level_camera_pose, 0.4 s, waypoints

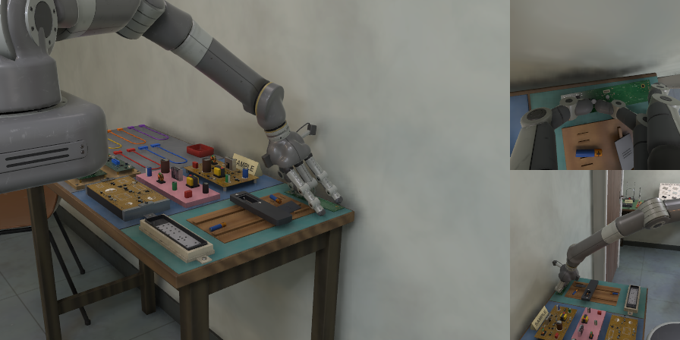R 135 508 1301, 40 91 14, 47 -7 -88, 2, tips 0 -16 158, 30 103 173, 0 10 160, -30 113 167. Base. Camera 521, 0 33 95, 100 -1 0
R534627575540591514547493412002t500500500i500500500m500500500r500500500 B500500500

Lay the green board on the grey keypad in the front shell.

R533621575539591514545495411000t500505497i500505497m500493496r500492506
